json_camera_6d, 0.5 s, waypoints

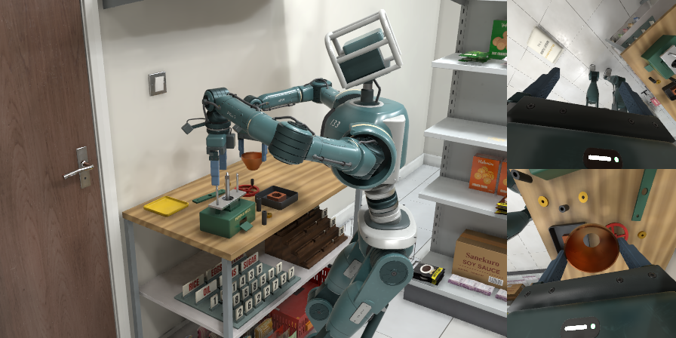R -3 -51 2138, 1 93 36, -86 -17 48, 91. L -95 11 1522, 0 94 35, 11 -35 93, 110. Base. Camera 904, 0 -93 -35
{"right": {"position": [-0.003, -0.051, 2.138], "rotation": [-0.511, 0.311, -0.801, -0.860, -0.174, 0.480], "gripper": 0.091}, "left": {"position": [-0.095, 0.011, 1.522], "rotation": [-0.993, -0.038, 0.108, 0.115, -0.352, 0.929], "gripper": 0.110}, "base": [0.000, 0.000, 0.000]}

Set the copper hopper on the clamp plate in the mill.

{"right": {"position": [-0.070, -0.069, 1.961], "rotation": [-0.511, 0.308, -0.803, -0.860, -0.179, 0.478], "gripper": 0.081}, "left": {"position": [-0.096, 0.011, 1.522], "rotation": [-0.993, -0.039, 0.108, 0.115, -0.352, 0.929], "gripper": 0.110}, "base": [0.000, 0.000, 0.000]}
